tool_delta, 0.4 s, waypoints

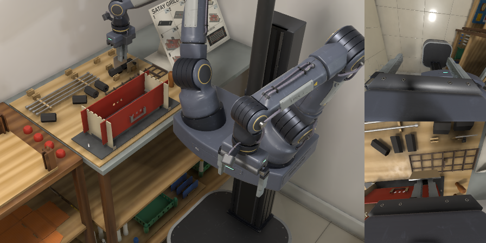R -220 995 1569, -2 100 1, 65 0 76, 13. L 168 902 833, 0 100 0, -77 0 64, 110. Base. Camera 1178, 1 64 76, 100 -2 0

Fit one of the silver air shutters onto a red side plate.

R372430469500499500487 L500500500
